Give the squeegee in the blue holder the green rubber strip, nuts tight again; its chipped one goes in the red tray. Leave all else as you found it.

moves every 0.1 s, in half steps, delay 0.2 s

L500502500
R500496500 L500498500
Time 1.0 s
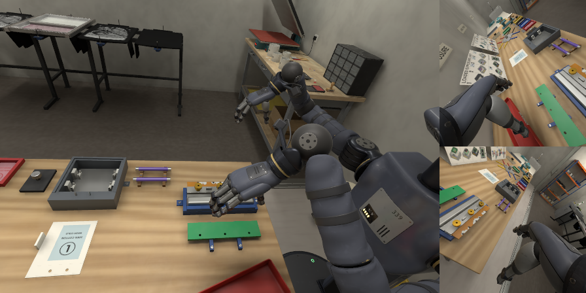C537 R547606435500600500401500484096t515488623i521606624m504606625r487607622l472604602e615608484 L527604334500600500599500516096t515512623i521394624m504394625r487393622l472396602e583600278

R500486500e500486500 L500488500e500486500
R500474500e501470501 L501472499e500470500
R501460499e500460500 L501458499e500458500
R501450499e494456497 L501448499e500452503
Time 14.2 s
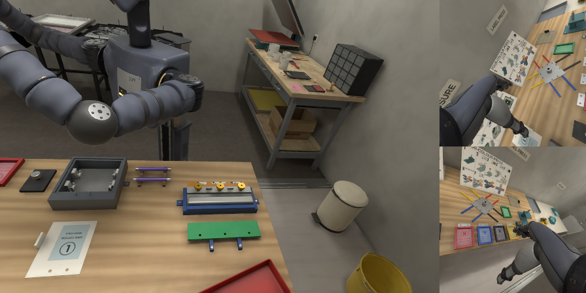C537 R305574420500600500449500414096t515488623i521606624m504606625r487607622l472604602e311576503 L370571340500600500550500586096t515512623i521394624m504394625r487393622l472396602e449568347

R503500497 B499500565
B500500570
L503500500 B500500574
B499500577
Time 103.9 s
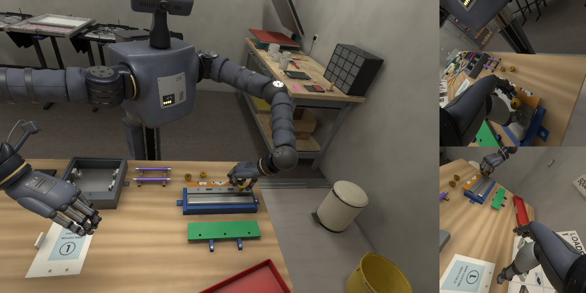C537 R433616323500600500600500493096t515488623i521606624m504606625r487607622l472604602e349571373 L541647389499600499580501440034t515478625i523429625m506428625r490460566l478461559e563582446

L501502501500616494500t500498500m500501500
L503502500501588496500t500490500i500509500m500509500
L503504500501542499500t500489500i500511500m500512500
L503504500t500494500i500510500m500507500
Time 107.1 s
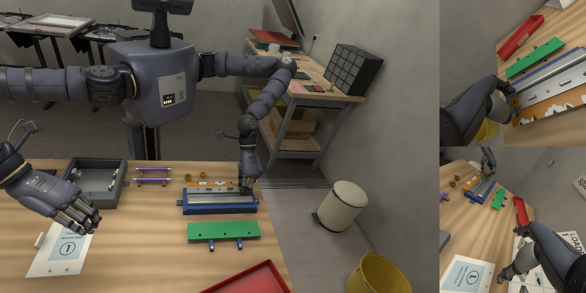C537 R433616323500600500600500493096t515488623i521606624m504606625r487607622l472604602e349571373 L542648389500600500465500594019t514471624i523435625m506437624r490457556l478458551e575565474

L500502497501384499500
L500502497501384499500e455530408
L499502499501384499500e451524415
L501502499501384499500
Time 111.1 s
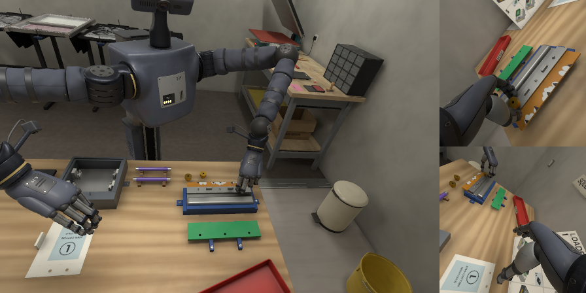C537 R432616323500600500600500493096t515488623i521606624m504606625r487607622l472604602e349571373 L542647389501600500528499596035t515478625i524429625m506428625r490460566l479461559e572552472

L501502501500536500500e528584532
L501502501500536500500e521582525
L500502500500548500500e513592515
L500502500500570500500e504606501
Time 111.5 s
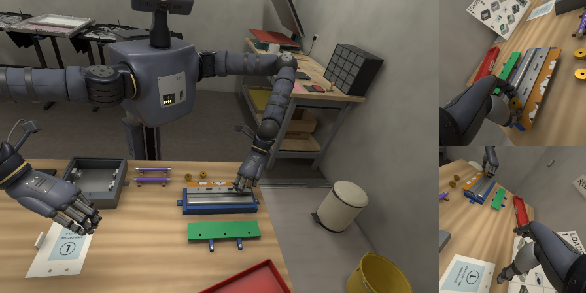C537 R433616323500600500600500493096t515488623i521606624m504606625r487607622l472604602e349571373 L542647389500600500552500586035t515478625i524429625m506428625r490460566l479461559e577567477

L501504501500586500500
L501502501500596500500
L499500499500590500500t500493500i500506500m500506500
L497502500500556500500t500487500i500512500m500512500
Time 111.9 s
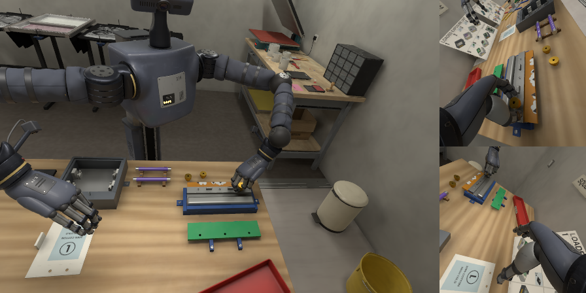C537 R433616323500600500600500493096t515488623i521606624m504606625r487607622l472604602e349571373 L542647389500600500590500543035t515478625i524429625m506428625r490460566l479461559e576584472

Lt500493499i500506500m500506500
Lt501495498i499501499m500500499l500500499
L501504501500484500500t501490496i499501498m500500498r500500497l500500497
L500504500500444500500t501487496i499504498m500503498l501500497e515484542
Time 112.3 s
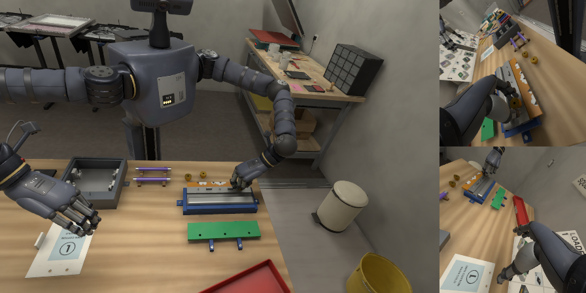C537 R432616323500600500600500493096t515488623i521606624m504606625r487607622l472604602e349571373 L542647389500600500598500520022t515472625i524435626m506435625r490460566l479461559e574586467

L500502500500410500500r500500497
L499498501499408499500t502491498i499505499r500500497l501499498e519452562
L499500501499418499500t502494499i499504499m500502500l501499498
L499500499500426500500t503493499i499505499r500500497l500500498e503438520
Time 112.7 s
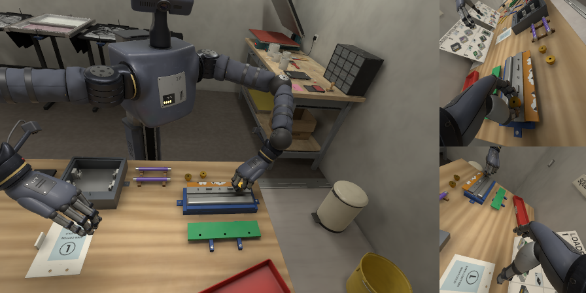C537 R433616323500600500600500493096t515488623i521606624m504606625r487607622l472604602e349571373 L542648389501600500575499566020t513470623i524435625m506435624r490460562l479460556e577581477

L499500499499434501500t503491498m500503499r500500497l500500498
L499500501499440501500t503493498i499504499m500502499l500500498e499462507
L497500500500442503500r500499497l500499498e502502507
L497502500501440501500t503492498l500499498e505534510
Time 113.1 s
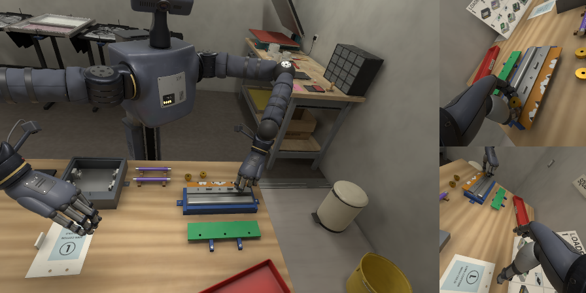C537 R433616323500600500600500493096t515488623i521606624m504606625r487607622l472604602e349571373 L542648389501600500536500593020t514470624i524435625m506435624r490460559l479460553e577570480

L499502499500432500500t503490498i499505499m500503499
L499500499499424499500t503489498r499499499l500499499
L500500497499416499500i499506499
L500502497500402500500t504489497i499507498m499504498r499498499
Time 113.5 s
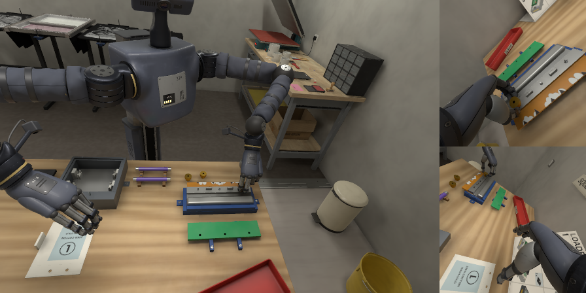C537 R433616323500600500600500493096t515488623i521606624m504606625r487607622l472604602e349571373 L542648389500600500496500600020t514470624i524435625m506435624r490459557l478459551e578575481

L500502497500390500500e476530417
L501502499501384499500
L501500499501384499500e459532401
L501502499501384499500e455524405
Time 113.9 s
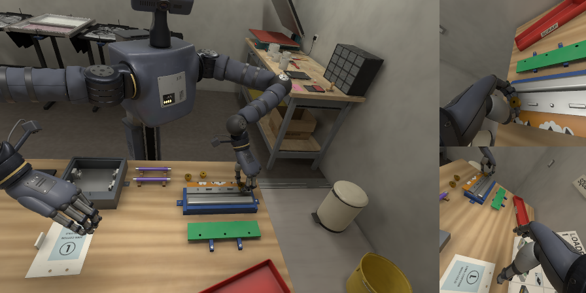C537 R433616323500600500600500493096t515488623i521606624m504606625r487607622l472604602e349571373 L542648389500600499431500572019t514470624i523435625m506436624r490457556l478458551e576582472

L501502499503384500500t503488497m500502500e448486401
L501502499503382500500e448456410
L503502500503382500500e447442417
Re499506501 L501502501503384500500e447442431
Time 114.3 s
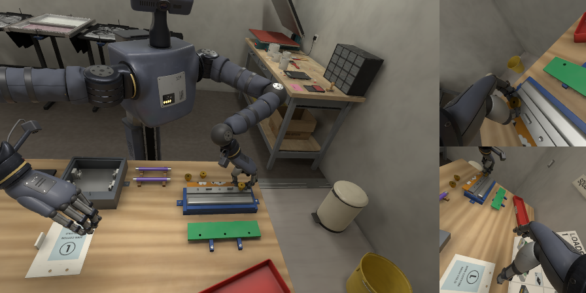C537 R433616323500600500600500493096t515488623i521606624m504606625r487607622l472604602e349571373 L542648389499600499400499498019t514471624i523436625m505436624r490457556l478458551e567585452

L501498501503398500500e453450448
L501490501503438500500
L501486501
L500490503501496501500t503489497
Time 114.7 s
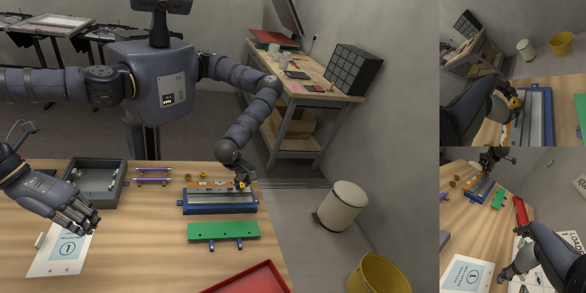C537 R432616323500600500600500493096t515488623i521606624m504606625r487607622l472604602e349571373 L542647388501600499431500428019t514470624i523435625m505436624r490457556l478458551e555572437

Lt502493498i500505499m501501500
hold
hold
L500502500t500493498
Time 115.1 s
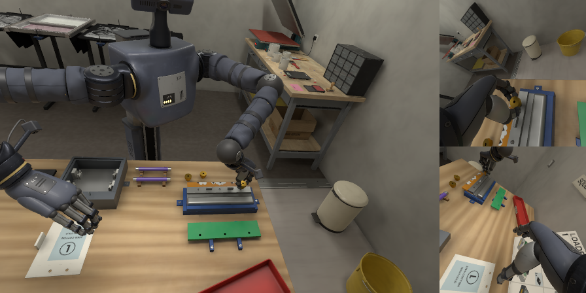C537 R433616323500600500600500493096t515488623i521606624m504606625r487607622l472604602e349571373 L542645389501600500432500427020t516470624i524434625m506436625r490457556l478458551e556572437

Re501512499
L500486506500510500500e503486506
L502466513500524500500e506448517
L508462538500534500500e521436536
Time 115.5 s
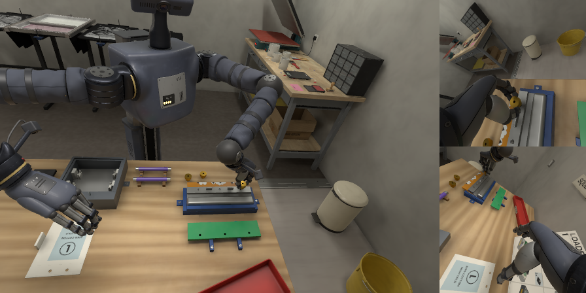C537 R433616323500600500600500493096t515488623i521606624m504606625r487607622l472604602e349572373 L542646389500600500431500427020t515470624i524434625m506436625r490457556l478458551e556572437

L513478573500536500500t502492498i499506498m500502499e541456561
L518494597500536500500t502490498i498507498m500503499e552468579
L523508604501536501500t502489498e551474586
L518532586501536501500i499507498
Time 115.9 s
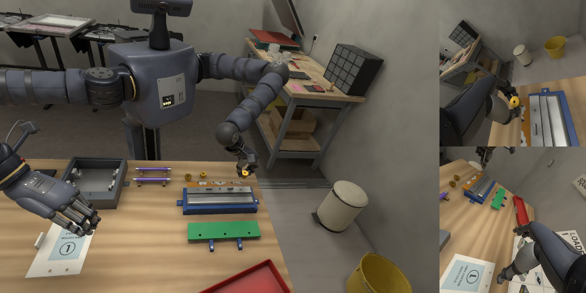C537 R432616323500600500600500493096t515488623i521606624m504606625r487607622l472604602e349572373 L544639402501600499414500449020t515470624i524435625m506436625r490457556l478458551e563561449

L509560558501536501500t501489497i499508498
L504574531500536500500e520546522
L500570511500536500500
L500558503500536500500
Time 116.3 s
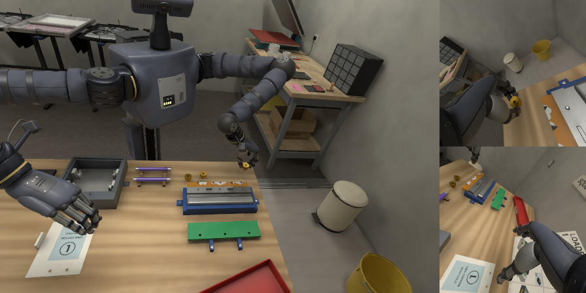C537 R433616323500600500600500493096t515488623i521606624m504606625r487607622l472604602e349573373 L547648415500600500405500470019t515470624i524435625m506436625r490457556l478458551e569561459

L500544500501534499500e509528508
L500526500501524499500
L499510501500510500500t502492498i499506498
L500502500t502493498m500502499
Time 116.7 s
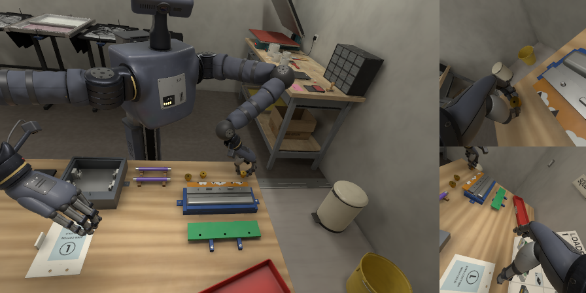C537 R433616323500600500600500493096t515488623i521606624m504606625r487607622l472604602e349573373 L547659416500600500400500496019t515470624i524435625m506436625r490457556l478458551e571571461

L500502500500500500500
Lt501494499i499505499m500501500
Lt500497500i500502500
L500502500500502500500t499500500i500499500m500499500
Lt500502500i500498500m500498500
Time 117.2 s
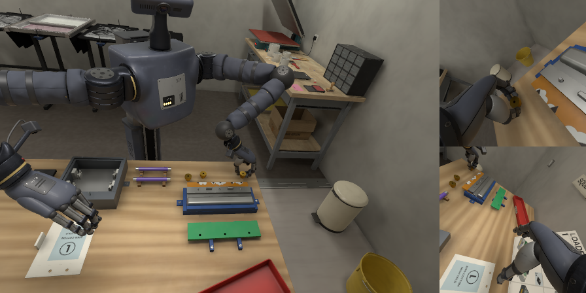C537 R433616323500600500600500493096t515488623i521606624m504606625r487607622l472604602e349573373 L547659416500600500400500498020t515470624i524435625m506436624r490457556l478458551e572570462

L501502501500498500500t500503500i500497500m500497500
L501488501t500504500i500496500m500496500
L500466500t500506500i500496500m500495500r500501502l500501501
L497444497r500502506l500501503
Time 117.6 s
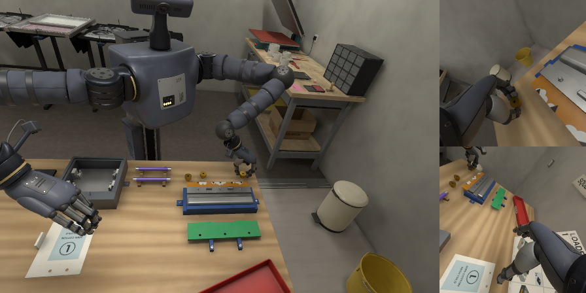C537 R433616323500600500600500493096t515488623i521606624m504606625r487607622l472604602e349573373 L547659416500600500400500497025t515473625i524432625m506433625r490457556l478458551e572570462

L494432495r500501505l500501503
L485442483m500499501r500501503l501502506
L476464470r500500502l501501503e484472474
L472484465m500499500r500500502l500500503e481484462
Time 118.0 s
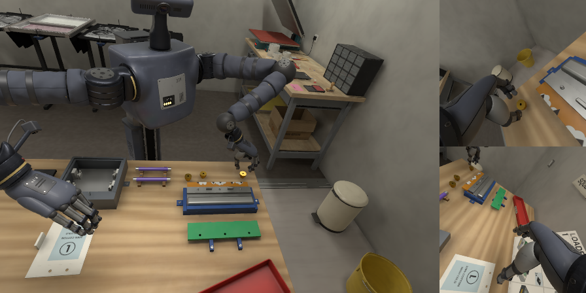C537 R433616323500600500600500493096t515488623i521606624m504606625r487607622l472604602e349573373 L546647415500600500400500497034t515478624i524428625m506429625r490459561l478459554e571563464

L475494468r500500502l500500502e485498466
L484500482r500500502l501501502
L494502495r500500502l501500501
Lr500500502l501500501
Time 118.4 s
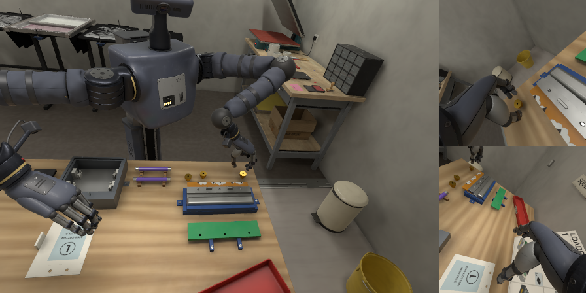C537 R432616323500600500600500493096t515488623i521606624m504606625r487607622l472604602e349572373 L541643408500600500400500497035t515478624i524428625m507428625r490459563l478461558e568561457

Ll500500501
hold
Lt500502500i499497501m500502499
Lt500510501i497487502m499513492
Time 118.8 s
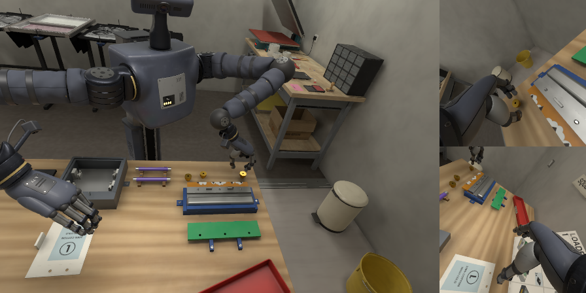C537 R433616323500600500600500493096t515488623i521606624m504606625r487607622l472604602e349572373 L541643408500600500400500497035t515478624i524428625m507428625r490459565l479461560e568561457

Lt500522501i495476501m499526473
Lt500529499i493472498m499525462r500501501
Lt501524497i494480496m501512465
Lm501501479
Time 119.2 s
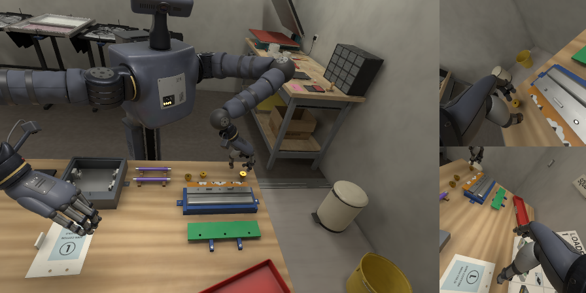C537 R433616323500600500600500493096t515488623i521606624m504606625r487607622l472604602e349572373 L541643408500600500400500497049t515494626i520409627m505449606r490459566l478461560e568561457

Lm501500489
Lm500501494
hold
hold
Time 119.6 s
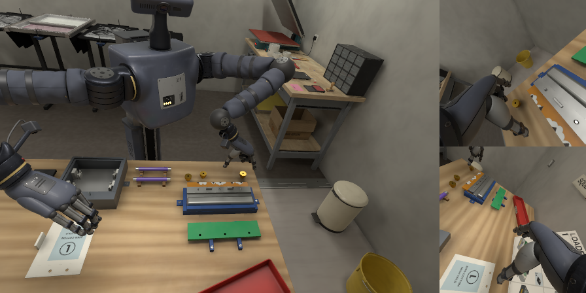C537 R433616323500600500600500493096t515488623i521606624m504606625r487607622l472604602e349572373 L541643408500600500400500497072t516512623i516394624m506455576r490460566l478461560e568561457

hold
L491498489t500487502i500514502
L482494478500502500500t500483500i500518498
L481494476499514499500t500484497i500516495
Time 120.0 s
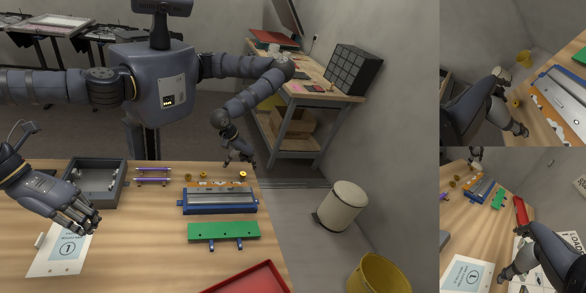C537 R433616323500600500600500493096t515488623i521606624m504606625r487607622l472604602e349572373 L540643408500600500400500497067t516510623i515398624m506456574r490460566l478461560e567561456

L482498481500526497500t500488491i500513485
L485500483500534497500t500488484i500511485
L485502483498536496500t500490486i501510489
L485502483498538496500t500489491i501509496e494486497
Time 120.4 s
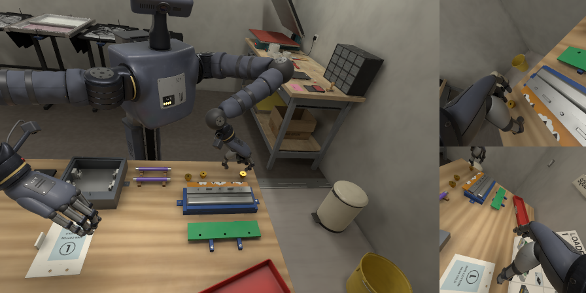C537 R432616323500600500600500493096t515488623i521606624m504606625r487607622l472604602e349572373 L536642403502600500401502513034t516489615i516421611m506456574r490460566l478461560e565561453

L483502484498538496500t500498498i500500499r500500499
L483500484498538496500t500495499i500503499m500500498r500499498l501500498
L484500482498536496500i500502501m500500501r500499500l501500500
L485502483499536499500t501497500m500500501r500500501
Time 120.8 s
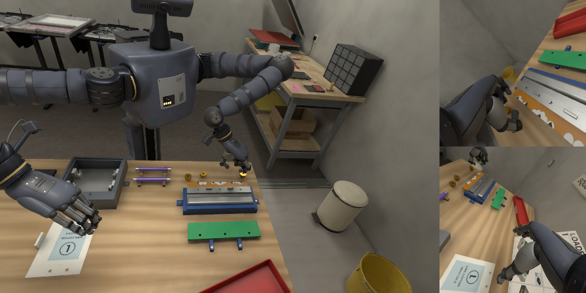C537 R432616323500600500600500493096t515488623i521606624m504606625r487607622l472604602e349572373 L533642399505600498409505540024t516481607i517427607m506456573r490460566l479461559e565558453

L485502483497538497500t501498500i500501501r500500501l500500501
L487502485497538497500i500503499e502490510
L485502483497536497500i500500499e500486508
L485502483497536497500
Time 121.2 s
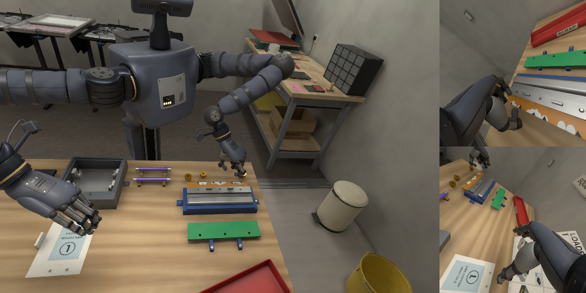C537 R433616323500600500600500493096t515488623i521606624m504606625r487607622l472604602e349572373 L530642395506600495423508563018t517477606i517430608m506456574r490460566l479461560e565557454

L485500483497536497500i500499500
L487502485496538499500
L487504485496538499500
L484504485496536499500
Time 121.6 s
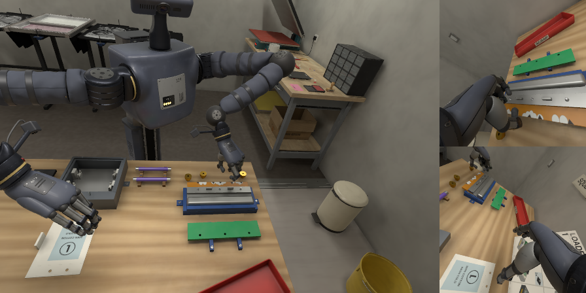C537 R432616323500600500600500493096t515488623i521606624m504606625r487607622l472604602e349573373 L527642392507599491443511582018t517476606i517430607m506456574r490460566l479461560e566556457

L485506483496536499500e506498511
L487508485496538499500
L488510486496536499500
L491516489497532500500
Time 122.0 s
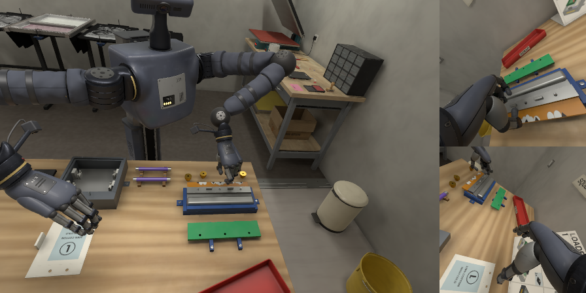C537 R433616323500600500600500493096t515488623i521606624m504606625r487607622l472604602e349572373 L523643388505599487468514594018t517476606i517430607m506456574r490460566l479461560e568556460

L493522490497528500500
L496528493497518500500
L499532499
L500522500e501514496
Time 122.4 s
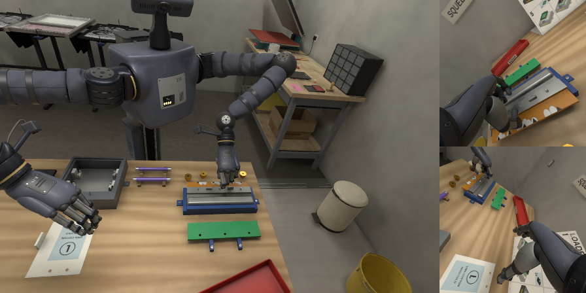C537 R433616323500600500600500493096t515488623i521606624m504606625r487607622l472604602e349572373 L522647386503599484487516598018t517476606i517430607m506456574r490460566l479461560e570560461

hold
L500500500
hold
L500504500
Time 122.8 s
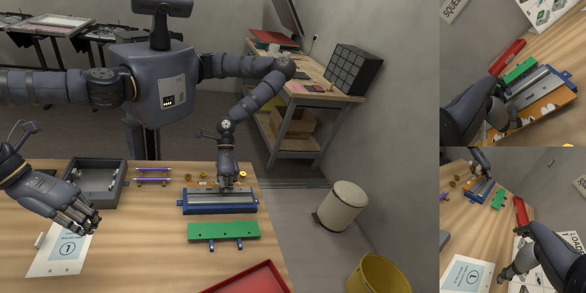C537 R433616323500600500600500493096t515488623i521606624m504606625r487607622l472604602e349573373 L522650386503599484487516598018t517476606i517430607m506456574r490460566l479461560e570562461

L500514500
L500524500
L500528500
L500528500501498501500
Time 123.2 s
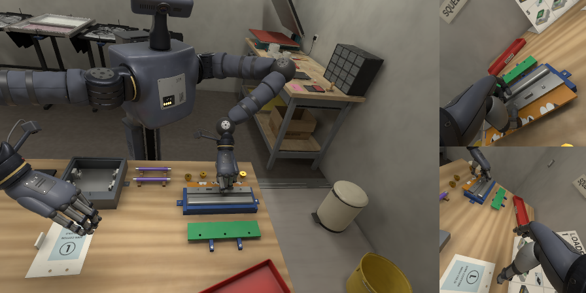C537 R433616323500600500600500493096t515488623i521606624m504606625r487607622l472604602e349573373 L522651386503599484487516598018t517476606i517430607m506456574r490460566l479461560e570563460

L500524500
L500518500500500500500t500496500i500504500
L500512500500502500500t500495500
Li500504501
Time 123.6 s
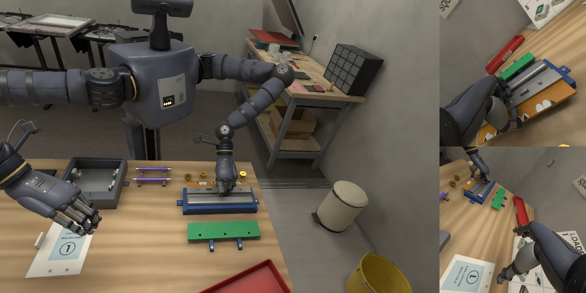C537 R433616323500600500600500493096t515488623i521606624m504606625r487607622l472604602e349573373 L522656386502599484486516598018t517476606i517430607m506456574r490460566l479461560e570568459

Li500504501
Lt500499500
L501510501t500499499i500502500m500500499r500500499l500500499
Lt501494497i501506497m500500497r500500497l500500497
Lt501490496i502509496l501500497
L501502501m500500497r500500497
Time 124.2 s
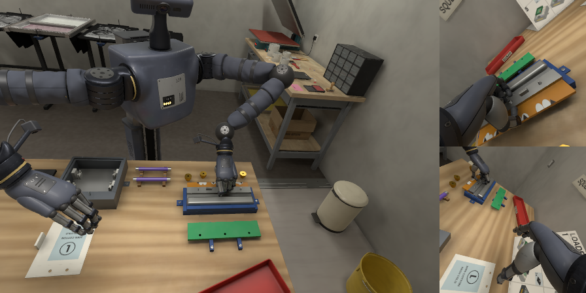C537 R432616323500600500600500493096t515488623i521606624m504606625r487607622l472604602e349573373 L522656385502599483487517598013t517473606i517434607m506456574r490460566l479461559e571569460

L500496500t501489496i502511496m500500497r500500497l501499497
L501488499m500500497e494476495
L499482499m500500497r500500497l500500498e496476499
L500480500t501488495m500500497r500499497l500500498e497480503
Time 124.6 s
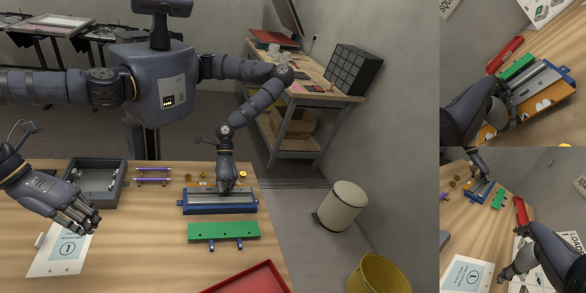C537 R433616323500600500600500493096t515488623i521606624m504606625r487607622l472604602e349573373 L522656385502599485487516598013t517473607i518434607m506456570r490460562l479460555e570567460

L500482500e497480503
L500480500m501500497r500499497l500499498
L499482501
L500488500
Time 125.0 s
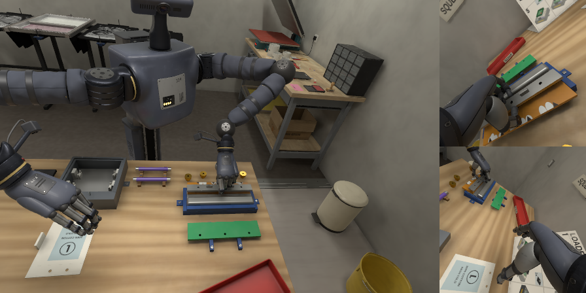C537 R433616323500600500600500493096t515488623i521606624m504606625r487607622l472604602e349573373 L522651385502599485487516598013t517473607i518434608m506456566r490459559l479460553e570563460

Lm500499498r500499499l500499499
hold
hold
hold
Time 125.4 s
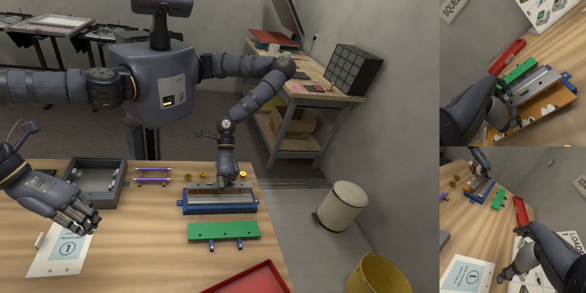C537 R433616323500600500600500493096t515488623i521606624m504606625r487607622l472604602e349573373 L522649385502599485487515598013t517473607i518434608m507455563r490458556l478459551e570561460

Ri501500500r500492501l500499501
Ri502500500m501500500r500462496l502480507
Ri502500500m502500500r502437471l505448498
Rm502500500r502447450l507438471
Rr502475452l505460452
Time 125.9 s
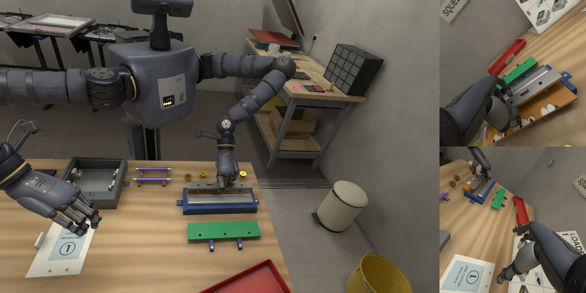C537 R433616323500600500600500493096t515488623i523605624m505606625r487565615l474579609e349573373 L522649385502599485487515598013t517473607i518434608m507455563r490458556l478459551e570561460

Rr501496474l502487464
Rl500500483
Rr500500498
R510504510502494504500t500508501i500489501m500492500r500500498l500501497 L501486501
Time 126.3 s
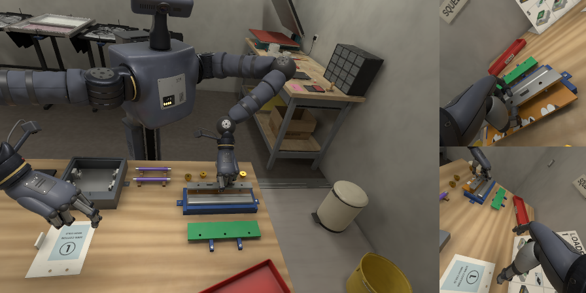C537 R433616323500600500600500493096t515488623i523606624m506606625r490540568l478538563e349573373 L522650385502599485487515598013t517473607i518434608m507455563r490458556l478459551e570561460

R529508525500480511500t500512501i500485501m500488500 L501462501
R545510540499470518500t500512501i501487500m500488500 L519448512
R554512548498468520500t500512500i501489500m500488500 L549452533e509448566
R558514552498468520500t500513500i500488500m500488500 L576466550
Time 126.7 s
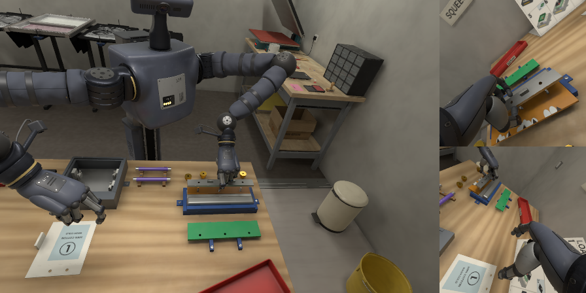C537 R437617327493600499600507505079t515499624i523591625m506595625r490540566l478539560e352573367 L523643386502599485487515598013t517473607i518434608m507455563r490458556l478459551e569556464

R560514553496468518500t500512500i500488500m500488500 L587480560e529496618
R558514555496468518500t500512500i500488500m500488500 L591492564e529526632
R557514554495468517500t500511500i500495500m500488500 L594496564e521536635
R557514554495468517500i500495500m500495500 L595494562e506532627
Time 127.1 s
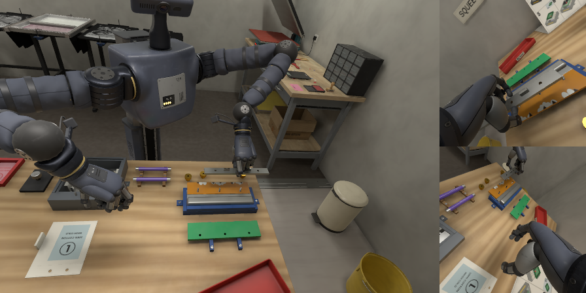C537 R449620338479598494594522528050t515514624i524577625m506580625r490540566l478539560e362575354 L540638398502599485487516598013t517473607i518434608m507455563r490458556l478459551e575554488

R555514552492468517500t500502500i500498500m500496500 L594492561e495526616
R555514552492466517500t500499500i500499500m500499500 L592494562e486524608
R557514554491466516500t500507499i499496499m500494499r500501499l501500499 L592494562e482524598
R555514555491468516500t500502500i500499500m500499500r500501500l501500500 L592494562e478526587
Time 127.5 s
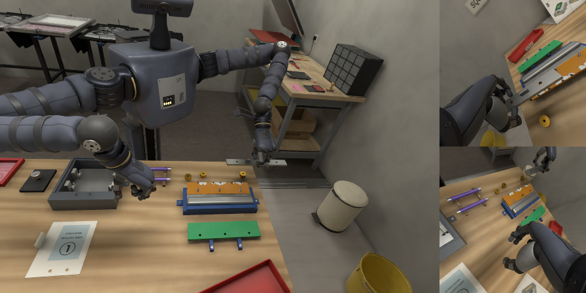C537 R461622349470594482581535547038t515520624i524572625m506573625r490540566l478539560e379580339 L560636411502599484487516598013t517473607i518434608m507455563r490458556l478459551e575560514

R555514555489468514500t500507499i500496500m500496499r500500499l501500499 L592494560e477532580
R555516555488468513500t500498500i500502500m500502500r500500501l500500501 L582496556e478540567
R554516554486468512500i500502500 L569496549e482542549
R554516554485468513500e625506484 L556496539e485532533
